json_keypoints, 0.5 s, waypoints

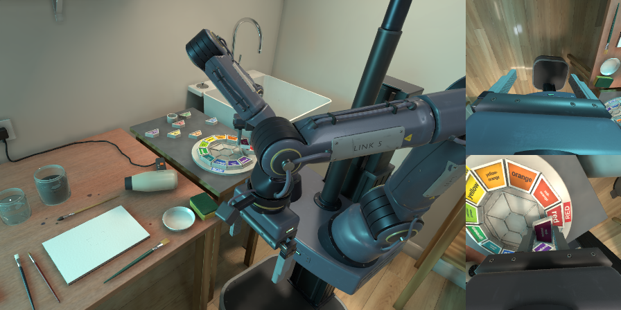R -36 -439 72, 0 0 -100, -88 47 0, 38. L 427 126 279, 0 0 -100, 0 -100 0, 110. Base. Camera 715 363 720, -55 -63 -55, -79 60 10
{"right": {"points": [-35.5, -438.8, 192.0, -10.3, -452.7, 72.0, -61.2, -425.8, 72.0]}, "left": {"points": [427.5, 126.3, 398.7, 427.3, 61.4, 278.6, 427.4, 191.4, 278.7]}, "base": [0.0, 0.0, 0.000]}

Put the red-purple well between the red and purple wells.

{"right": {"points": [-39.5, -397.2, 180.6, -22.1, -418.3, 60.9, -55.9, -377.8, 60.4]}, "left": {"points": [427.4, 126.5, 398.5, 427.3, 61.4, 278.5, 427.4, 191.4, 278.4]}}
